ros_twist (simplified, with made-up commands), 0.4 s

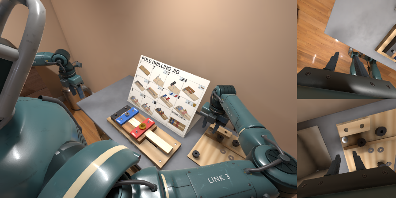R 525 -361 71, -1 0 -100, -25 -97 0, 38. L 364 305 143, -1 0 -100, 1 -100 0, 47. Base. Camera 35 -318 618, 65 37 -66, 48 -88 -2

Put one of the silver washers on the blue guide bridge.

right_twist: {linear: {x: 0.083, y: -0.024, z: -0.032}, angular: {x: 0.00, y: 0.00, z: 0.00}}
right_gripper: {position: 0.038}
left_twist: {linear: {x: 0.000, y: 0.000, z: 0.000}, angular: {x: 0.00, y: 0.00, z: 0.00}}
left_gripper: {position: 0.047}
cmd_vel: {linear: {x: 0.000, y: 0.000}, angular: {z: 0.000}}
